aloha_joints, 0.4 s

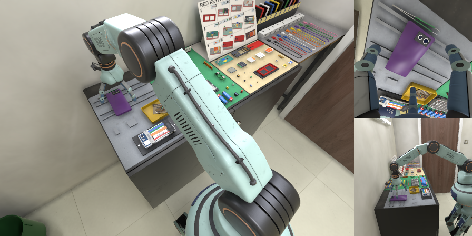R joints -7 48 63 -1 63 97, 627 75 62, -1 0 -100, 0 -100 0, 142, tips 0 -81 147, 71 41 147, -71 41 147. Torso joints 304. Camera 29 169 643, 47 -33 -82, -57 -82 0
[-0.118, 0.843, 1.108, -0.014, 1.104, 1.700, 1.00, 0.000, -0.081, 0.147, 0.071, 0.041, 0.147, -0.071, 0.041, 0.147, 0.304]

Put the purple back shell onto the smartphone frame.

[-0.118, 0.855, 1.112, -0.014, 1.087, 1.700, 0.85, 0.000, -0.066, 0.147, 0.060, 0.035, 0.146, -0.060, 0.034, 0.146, 0.304]
